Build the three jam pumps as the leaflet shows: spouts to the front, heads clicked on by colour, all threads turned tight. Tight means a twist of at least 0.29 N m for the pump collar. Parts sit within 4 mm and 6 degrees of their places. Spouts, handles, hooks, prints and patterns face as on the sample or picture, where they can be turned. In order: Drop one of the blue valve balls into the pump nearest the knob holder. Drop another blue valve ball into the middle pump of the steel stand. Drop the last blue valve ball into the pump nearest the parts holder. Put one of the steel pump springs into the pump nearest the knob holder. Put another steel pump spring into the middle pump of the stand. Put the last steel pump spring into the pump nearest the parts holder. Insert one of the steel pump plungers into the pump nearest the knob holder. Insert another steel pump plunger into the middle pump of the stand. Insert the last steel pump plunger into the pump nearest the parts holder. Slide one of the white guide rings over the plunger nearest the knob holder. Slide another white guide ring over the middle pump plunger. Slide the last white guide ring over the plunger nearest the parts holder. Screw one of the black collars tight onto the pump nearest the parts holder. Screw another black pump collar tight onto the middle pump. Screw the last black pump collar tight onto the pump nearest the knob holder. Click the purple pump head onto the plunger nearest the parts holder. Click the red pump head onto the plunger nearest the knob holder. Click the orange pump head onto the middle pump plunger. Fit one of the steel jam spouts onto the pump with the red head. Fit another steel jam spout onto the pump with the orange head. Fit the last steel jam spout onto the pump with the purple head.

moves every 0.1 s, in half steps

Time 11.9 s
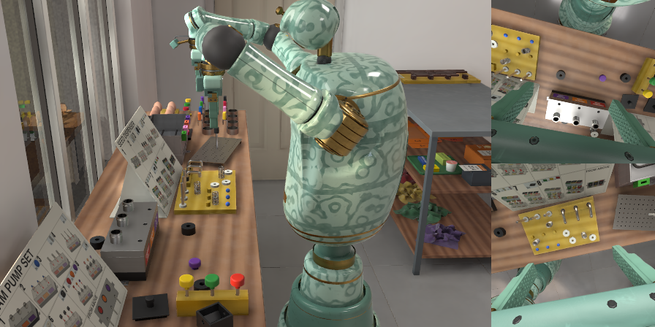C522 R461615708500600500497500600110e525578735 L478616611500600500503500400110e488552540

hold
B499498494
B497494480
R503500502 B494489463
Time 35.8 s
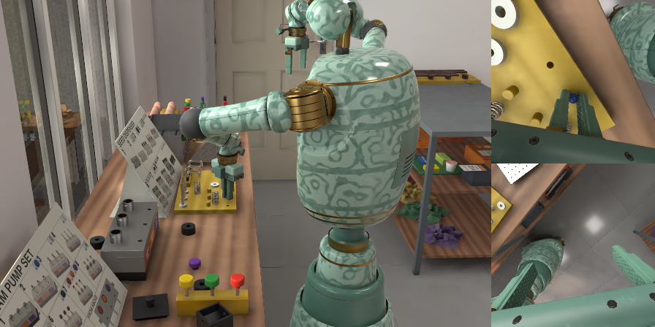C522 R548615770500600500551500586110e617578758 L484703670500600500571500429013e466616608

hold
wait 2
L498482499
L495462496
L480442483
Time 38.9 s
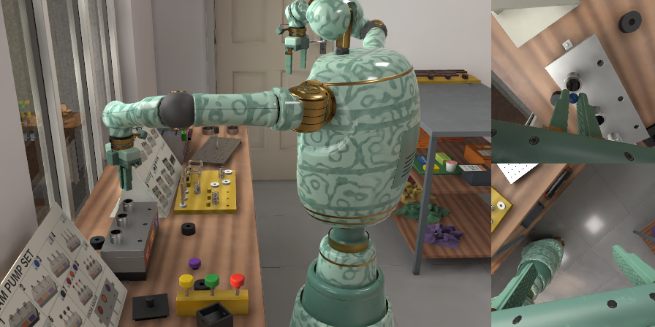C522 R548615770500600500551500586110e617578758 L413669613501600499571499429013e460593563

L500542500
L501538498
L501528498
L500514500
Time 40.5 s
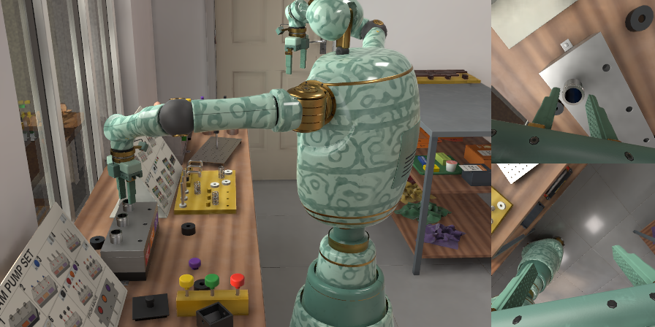C522 R548615770500600500551500586110e617578758 L413678613501600499571499429039e460598565

L509484504
L524480515
L545484533
L561490548
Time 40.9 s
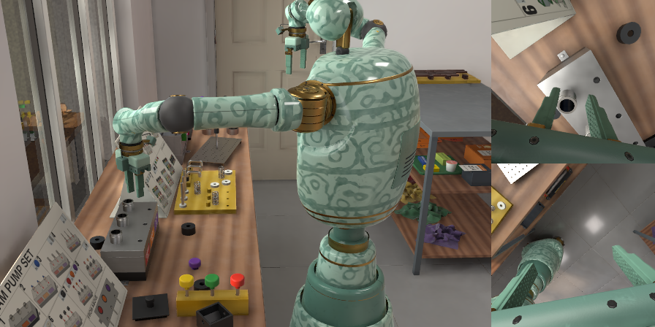C522 R548615769500600500551500586110e617578758 L420674618500600499571499429039e460596564

L573498557
L579504561e497494518
L581508562e495494526
L581510562
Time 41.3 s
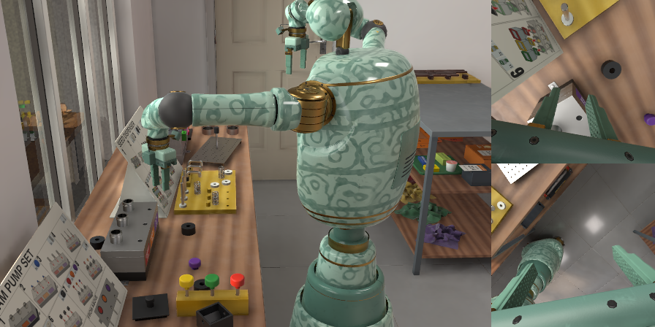C522 R548615770500600500551500586110e617578758 L437675632500600499571499429039e459594568

L577512560
L577514560
L580516560
L579520558
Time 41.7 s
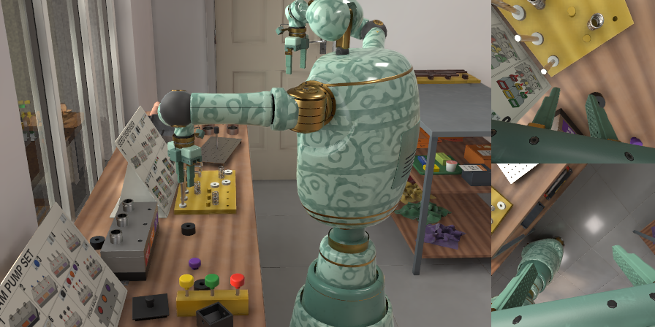C522 R548615770500600500551500586110e617578758 L455679645500600499571499430039e458596578

L577522560
L576524559
L571528555
L558528543
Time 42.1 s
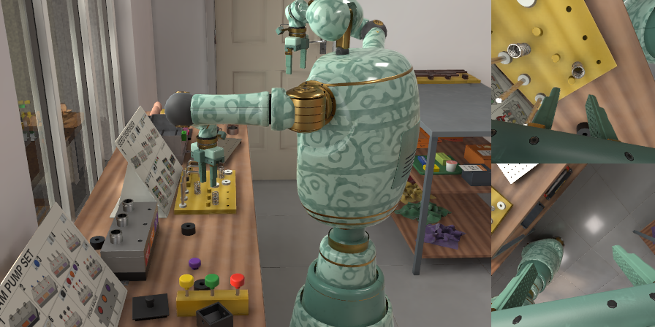C522 R548615770500600500551500586110e617578758 L471685658501600498571499429039e459601592

L535524526
L518518513
hold
hold
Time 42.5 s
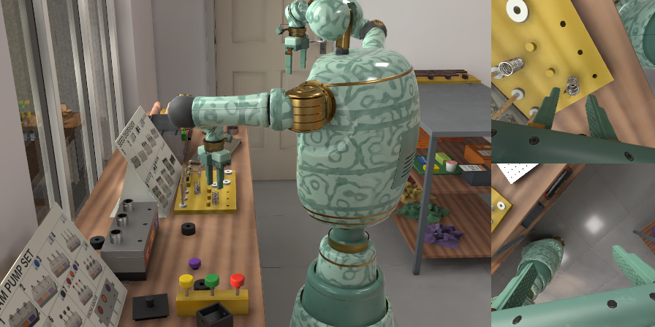C522 R548615770500600500551500586110e617578758 L474688661501600499571499430039e460604597

hold
L500506500
L500518500
L500530500
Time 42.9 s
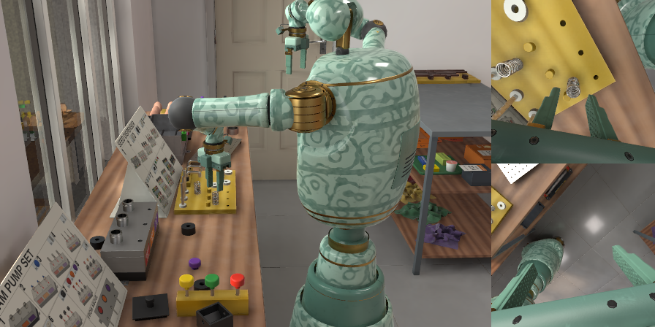C522 R548615770500600500551500586110e617578758 L474691661501600499571499429039e460605597

L500534500502500501500
L501530498
L501522498
L500510500
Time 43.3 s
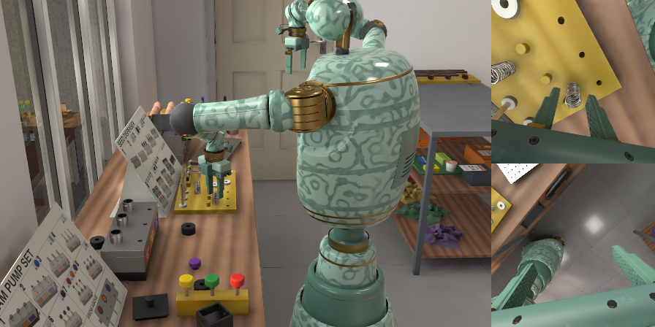C522 R548615770500600500551500586110e617578758 L474697661500600499571499429039e461610598

hold
hold
L501500498500500500461
hold
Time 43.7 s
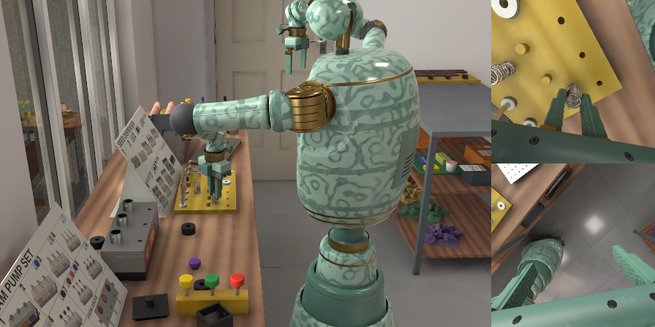C522 R548615770500600500551500586110e617578758 L474697661500600499571499429021e461610598

hold
hold
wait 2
L501482498
L498462496
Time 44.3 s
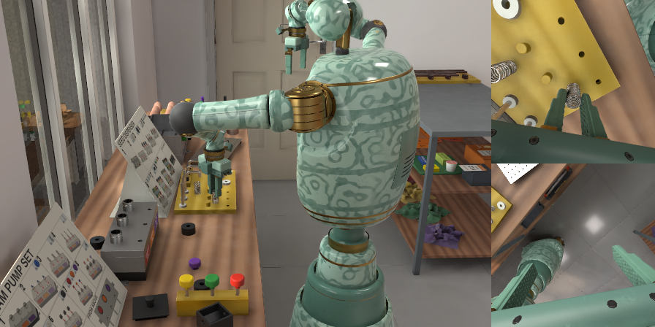C522 R548615770500600500551500586110e617578758 L474694660500600499571500429021e460609597

L492436487500498500500
L486420472500496500500
L471420451498494499500
L459430435
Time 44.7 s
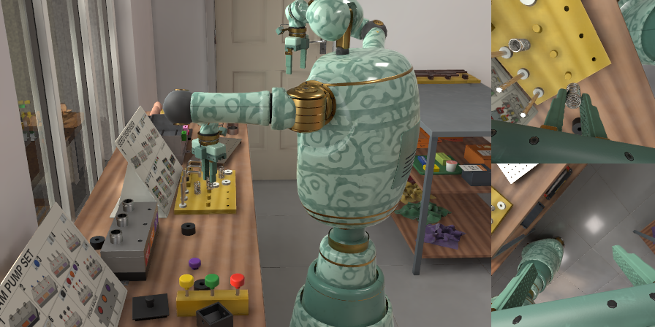C522 R548615770500600500551500586110e617578758 L469678653500600500573500432021e458599588

L452442424498496499500
L449452417500494500500
L446462412
L444470411498496499500
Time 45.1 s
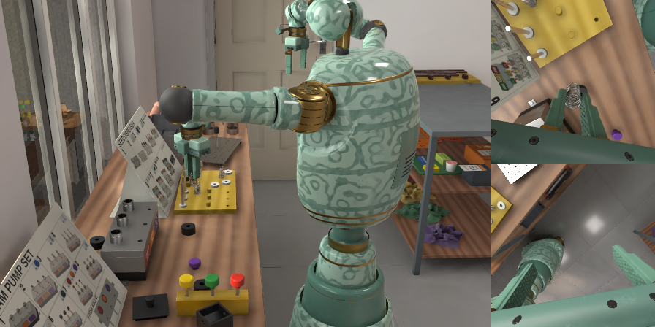C522 R548615770500600500551500586110e617578758 L458668635500600500575500434021e459591568

L442478410498494499500
L442482407497494500500
L442486407499496502500
L441488409499496502500
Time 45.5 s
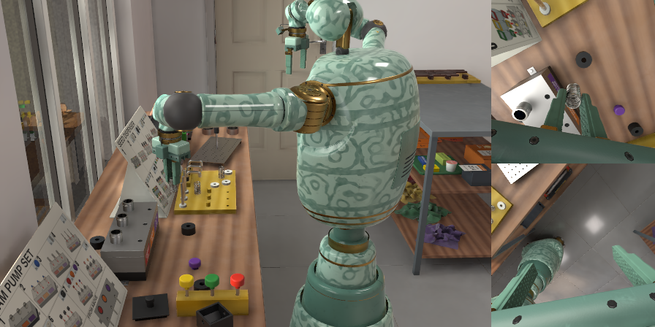C522 R548615770500600500551500586110e617578758 L445665615501600500578499437021e464590550

L441490409497496500500
L442494407498494499500
L442498407500494500500
L442498410499496502500
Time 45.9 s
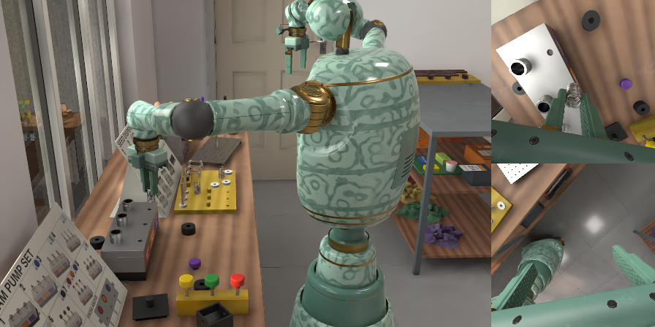C522 R548615770500600500551500586110e617578758 L434664597501600500580499440021e471591538

L441500409499496502500
L441502409499496502500e513500480
L444504411499496502500
L448504416499494502500
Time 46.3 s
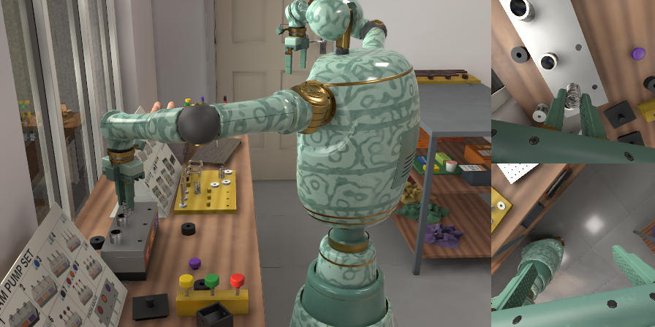C522 R548615770500600500551500586110e617578758 L419664575501600500582499442021e475592533

L459504435
L474502458
L489500482
L496500495
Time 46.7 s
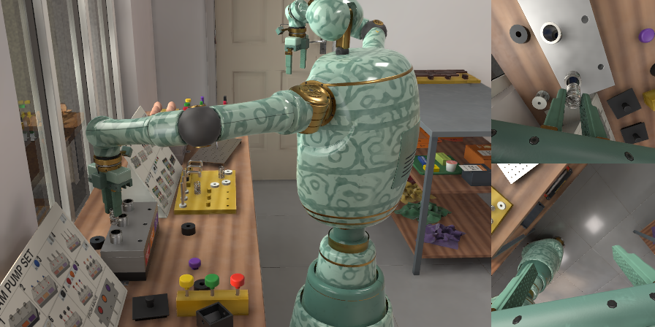C522 R548615770500600500551500586110e617578758 L414665567501600499582499443021e475593532

hold
hold
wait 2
L502510501
L502522501
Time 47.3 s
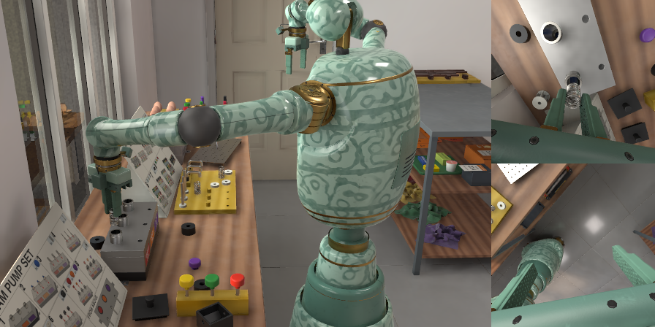C522 R548615770500600500551500586110e617578758 L414666567500600499582499443021e475593532

L500528500
L500532500
L500532500
L500530500
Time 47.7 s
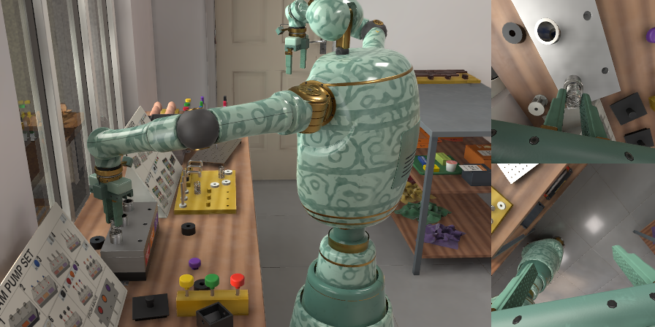C522 R548615769500600500551500586110e617578758 L414673567501600499583499444021e474595534

L500526500500500500500
L500520500
L503512500
hold
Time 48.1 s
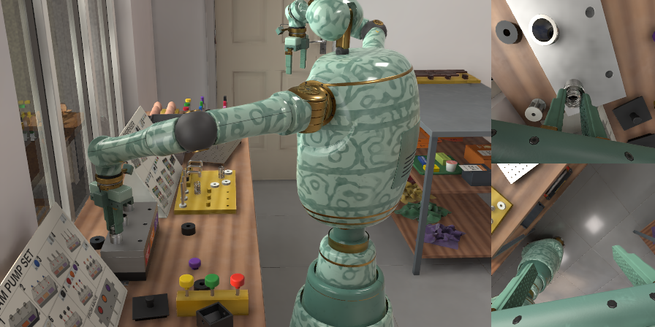C522 R548615770500600500551500586110e617578758 L414678567501600499583499444021e473596535

hold
hold
L500498500500500500517
hold
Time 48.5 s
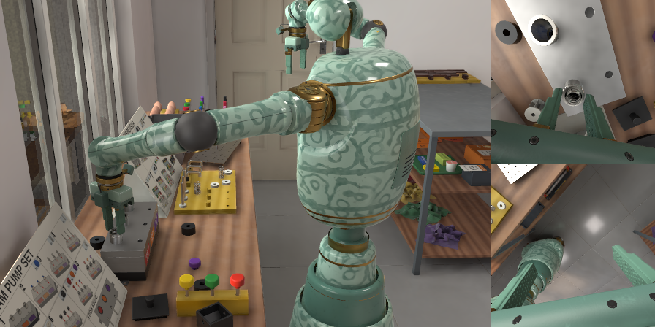C522 R548615770500600500551500586110e617578758 L414678567501600499583499444032e473596534

hold
hold
L502492501
L502482507
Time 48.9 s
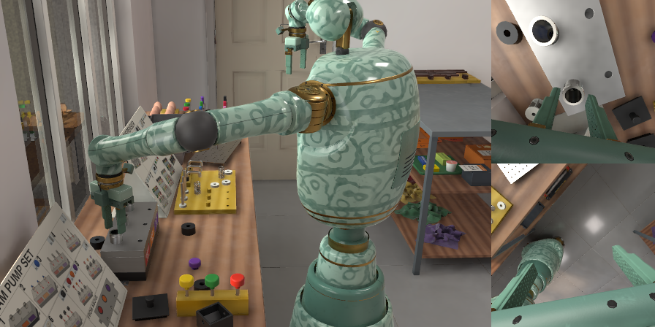C522 R548615769500600500551500586110e617578758 L415677567501600499582499443038e473596534

L511472526500502500500
L522468554500504500500
L530470577500504500500
L535474591500506500500
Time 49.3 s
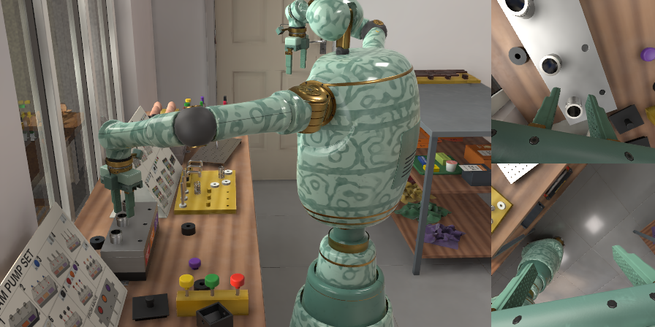C522 R548615770500600500551500586110e617578758 L420670581500600499581499441038e472594536

L537478597500506500500e479478534
L538480600500506500500
L538484600501506498500
L540490600501506498500
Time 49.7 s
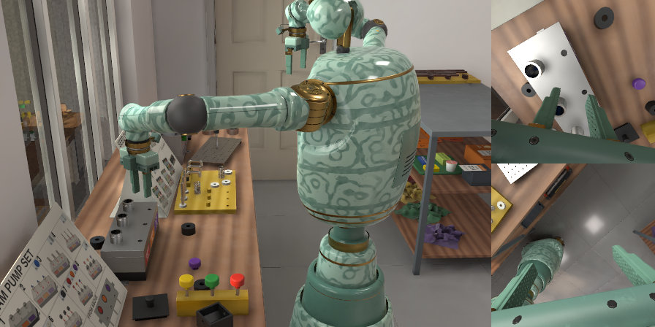C522 R548615770500600500551500586110e617577758 L428666603501600499578499438038e467590545

L538490600500506500500
L538490600500506500500
L540494600501506498500
L540496600503506500500
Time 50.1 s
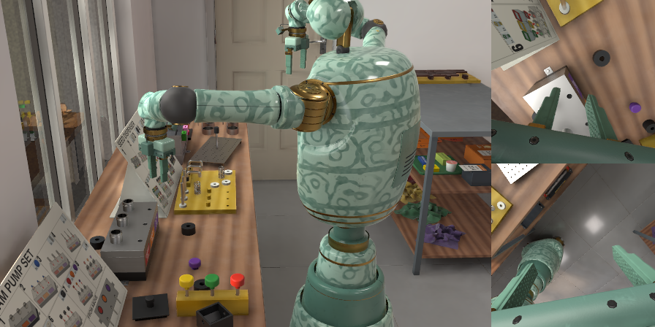C522 R548615770500600500551500586110e617577758 L436665625501600499575499434038e461589559

L539500599502506501500
L539502599500506500500
L539506599501506498500
L538510600503506500500
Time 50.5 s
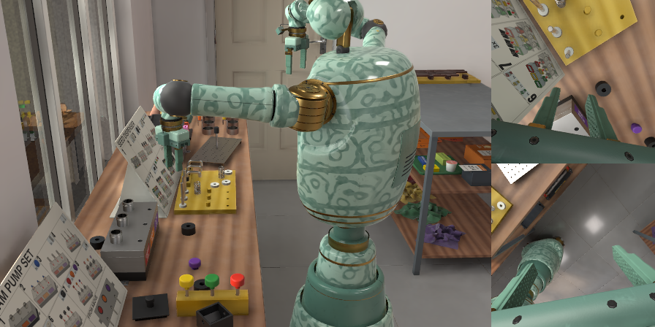C522 R548615770500600500551500586110e617577758 L445666647501600499572499431038e458590578

L537516597502506501500
L538520596502508501500
L537530595500508500500
L535542591500506500500
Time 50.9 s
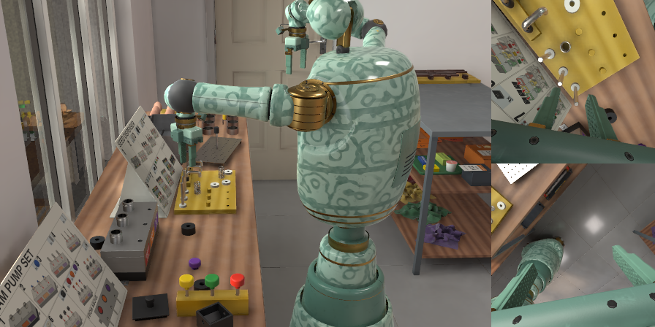C522 R548615770500600500551500586110e617577758 L453672669501600498568498427038e460594599

L529554579502506501500
L522564561502506501500
L513564540502504501500
L506552519
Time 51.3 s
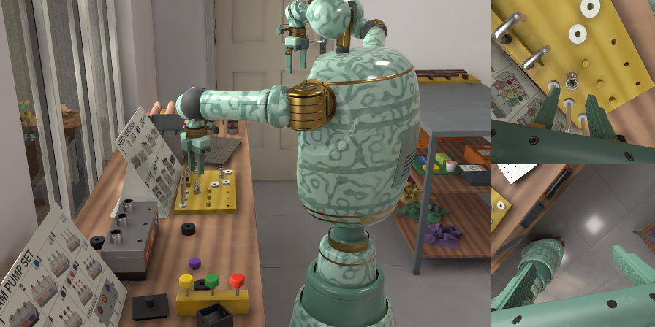C522 R548615770500600500551500586110e617577758 L458685681501600498566498425038e466604614

L499532504502502501500
L498512499
hold
hold
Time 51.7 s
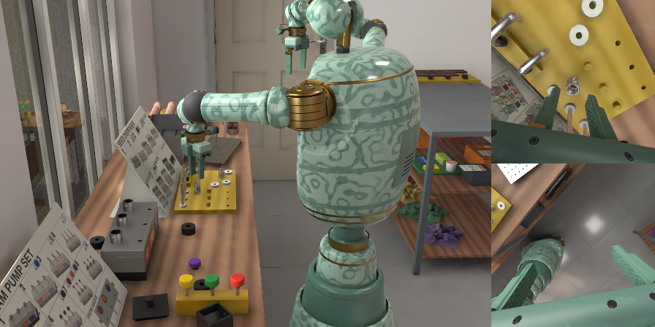C522 R548615770500600500551500586110e617577758 L458688681500600499565499424038e467606615

L500508497
L500518497
L501530498
L500534500
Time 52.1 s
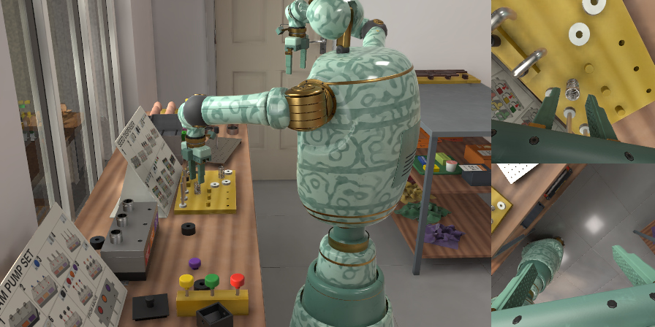C522 R548615770500600500551500586110e617577758 L458693681500600499565499424038e468609616

L500530500
L500522500
hold
L501502498
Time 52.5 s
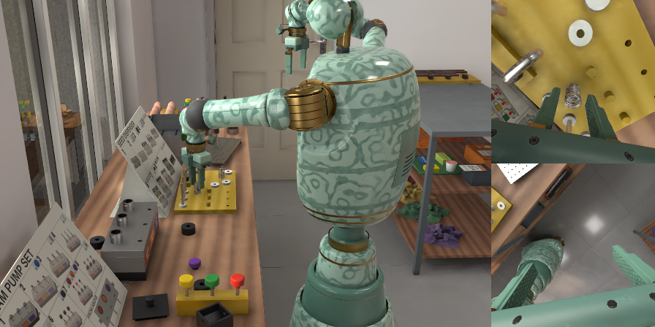C522 R548615770500600500551500586110e617577758 L458697681500600499565499424038e469612617

L501498498502500501462
hold
hold
hold
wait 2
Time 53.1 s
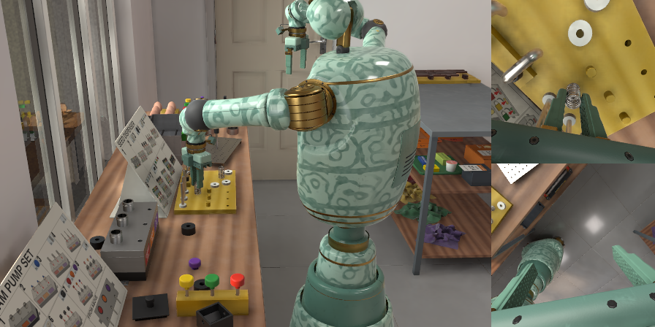C522 R548615770500600500551500586110e617577758 L458697681500600499565500424021e468612616

L500484500
L500464497
L499438492
L494416485498498499500
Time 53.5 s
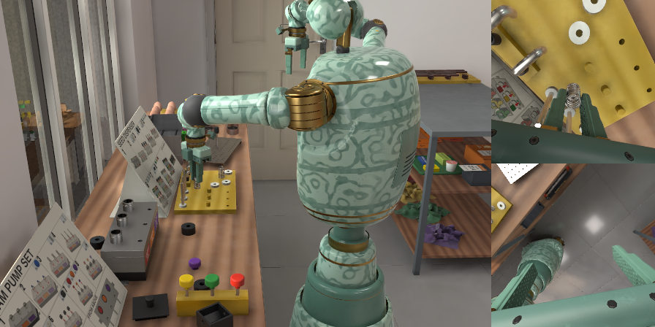C522 R548615770500600500551500586110e617577758 L457690680499600500565500424021e466607614

L487408470
L480414453
L471428436501498498500
L464442424
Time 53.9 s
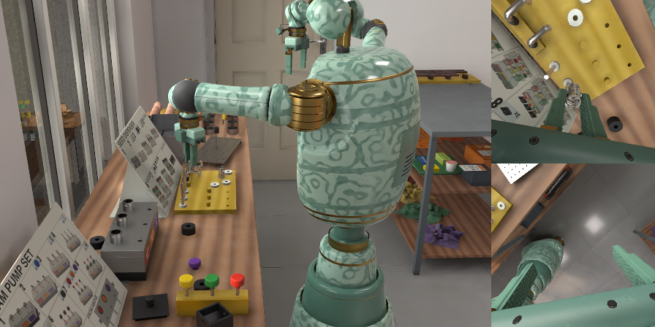C522 R548615770500600500551500586110e617577758 L453671671500600500566500425021e461595602

L460458413498498499500
L458472409
L455482407498498499500
L455490407
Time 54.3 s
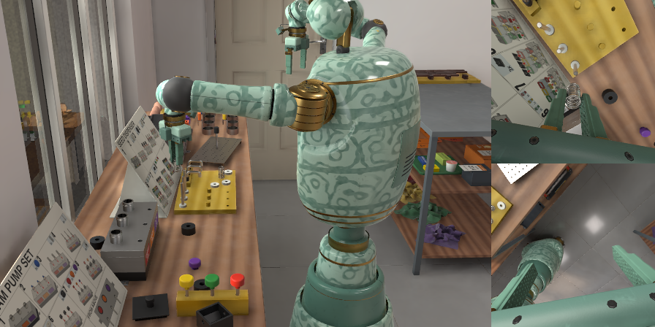C522 R548615770500600500551500586110e617577758 L443664652500600500567499426021e459589584

L456494405499498502500
L456498405499498502500
L455500407498498499500
L455502407498498499500
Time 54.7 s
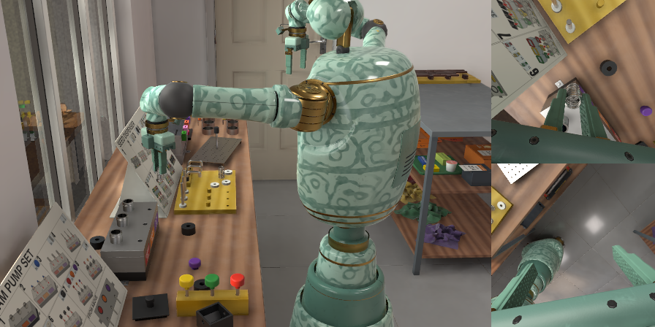C522 R548615770500600500551500586110e617577758 L435664633500600500568500427021e460588567

L455504407
L455502407499498502500
L455502407499496502500
L456502408
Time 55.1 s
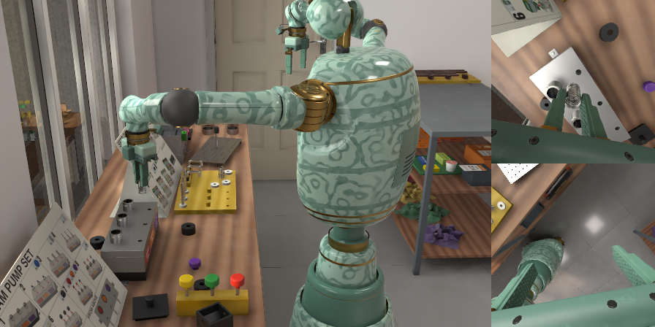C522 R548615770500600500551500586110e617577758 L423665610500600499570499428021e463589554

L460502410
L460502416498498499500
L471500436
L483500460
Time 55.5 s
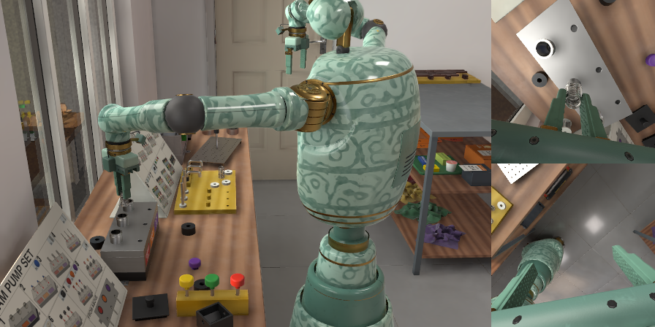C522 R548615769500600500551500586110e617577758 L415665592501600499571499429021e466591546

L492498481
L496498495
hold
hold
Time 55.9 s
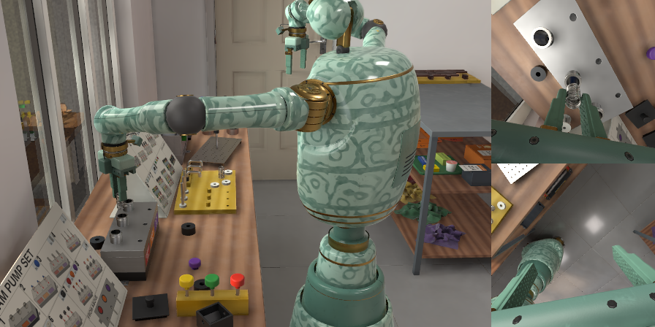C522 R548615770500600500551500586110e617577758 L413665590501600499571498429021e466591546

L502500501
hold
L502500501
L502500501
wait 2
L502510501
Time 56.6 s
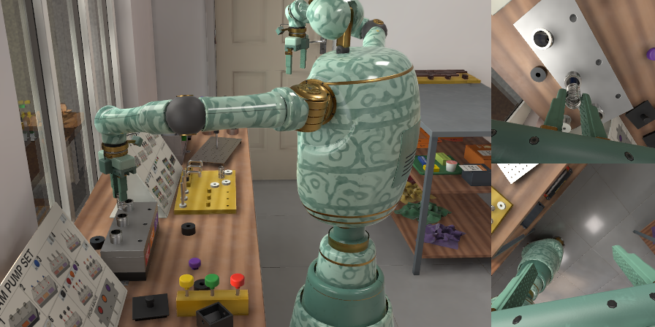C522 R548615770500600500551500586110e617577758 L414665590501600499570498429021e466591546

L502522501
L500528500
L500530500
L501532498
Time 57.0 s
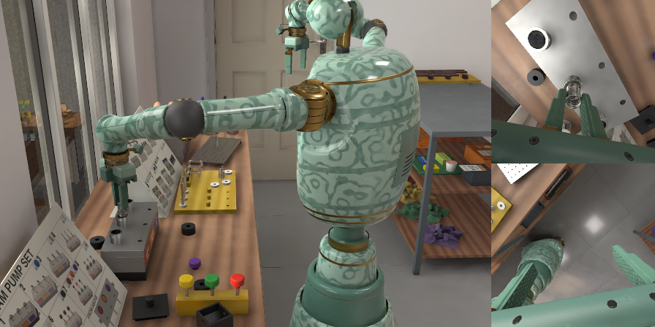C522 R548615770500600500551500586110e617577758 L414672590501600499571498429021e466593547

L501532498
L501540498
L501548498498500499500
L493506500500500500500
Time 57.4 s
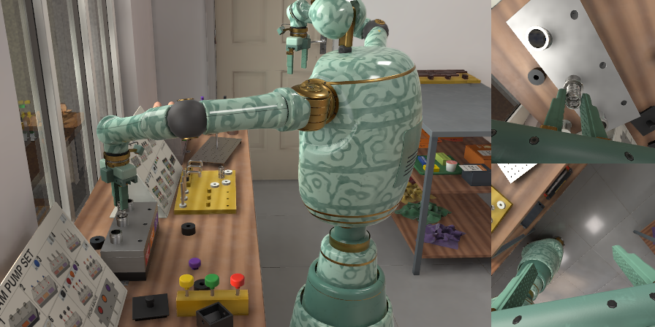C522 R549615769500600500551500586110e617577758 L414672590499600499571500429021e466594547

L494504501
hold
hold
hold
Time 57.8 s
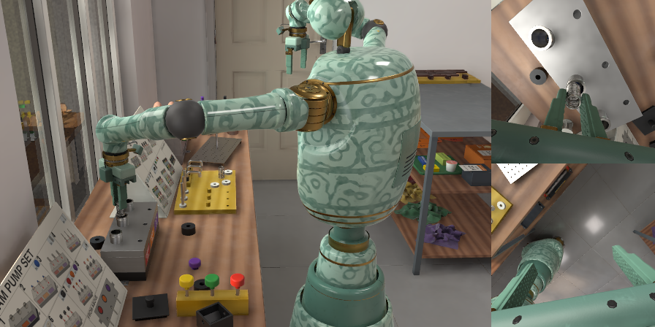C522 R548615770500600500551500586110e617577758 L413672591499600499571500429021e466594547

L501504498
L501502498
L501500498
L501498498
L501492498
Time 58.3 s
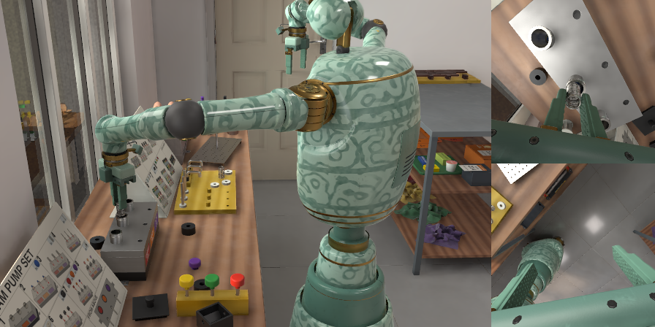C522 R548615770500600500551500586110e617577758 L413672591500600499570500429021e466594547

L501486498
L505486496500500497500
L506488495
hold
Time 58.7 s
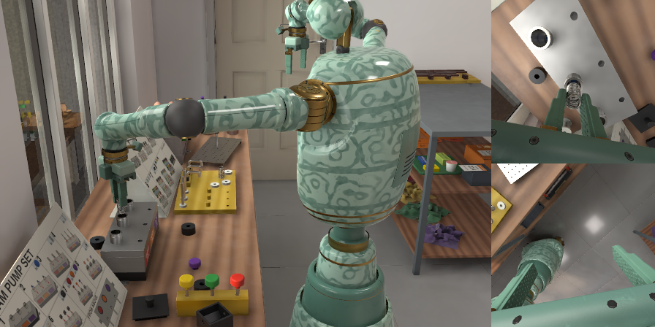C522 R548615770500600500551500586110e617577758 L413669590501600499571499429021e466593546

L501496498
hold
hold
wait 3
L500500497
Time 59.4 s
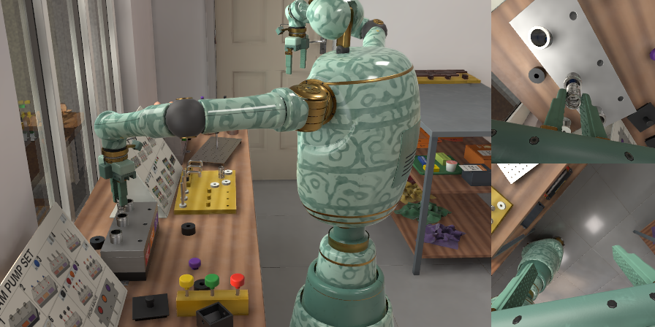C522 R548615770500600500551500586110e617577758 L414669590501600499571499429021e466592546

hold
hold
hold
L502504501499500502500
L502510501498500503500
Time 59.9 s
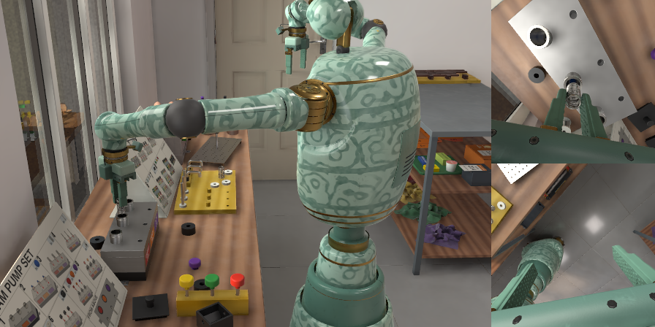C522 R548615770500600500551500586110e617577758 L413669590500600498571499429021e466593546

L500514500498500503500
L502514501
L502512501499500502500
L500510500
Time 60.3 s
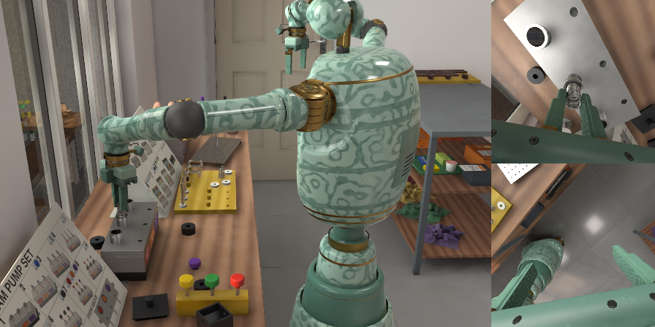C522 R548615770500600500551500586110e617577758 L413672590499600497571499429021e466594546

L500506500499500502500
hold
hold
hold
L501508498499500502500
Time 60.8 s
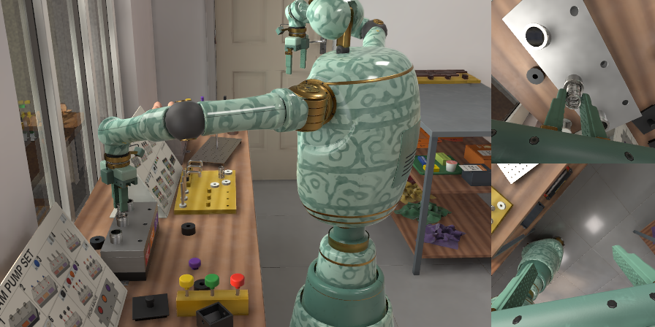C522 R548615770500600500551500586110e617577758 L413673590498600497571499429021e466594547

L503518500496500502500
L502520501496500502500
L502518501498500503500
L500510500
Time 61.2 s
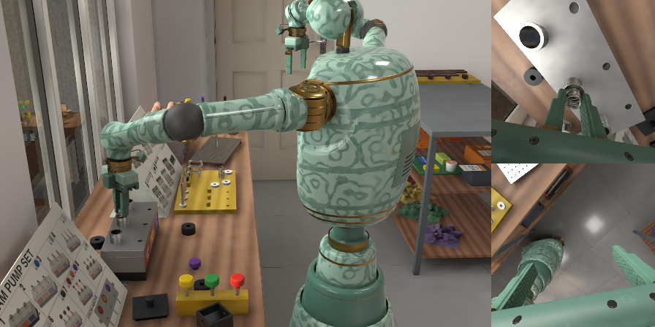C522 R548615770500600500551500586110e617577758 L414677590496600494571499429021e465596548

L501502498
hold
L500500500
L500500500500500500515
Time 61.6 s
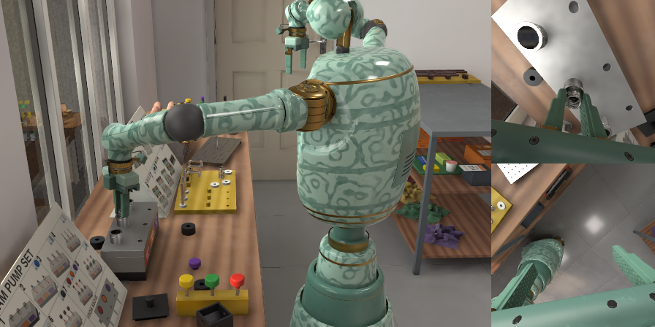C522 R548615770500600500551500586110e617577758 L414678590496600494571499429021e465596548

hold
hold
hold
L500498500
